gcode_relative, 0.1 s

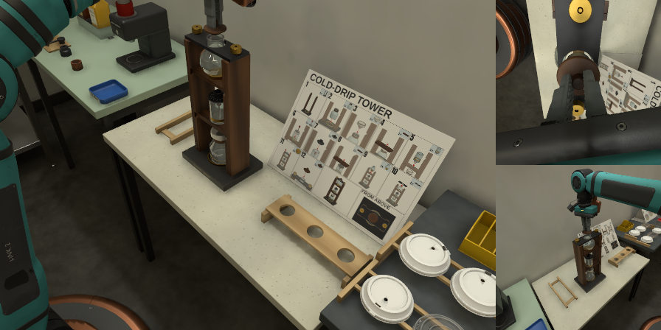R 703 -82 436, -1 0 -100, 100 -5 -1, 14. Base. Camera -48 -600 804, 65 37 -67, 50 -87 0

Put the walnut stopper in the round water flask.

G91 G1 X-0.6 Y-0.1 Z-3.6 A0.0 B0.0 C0.0 S0.1
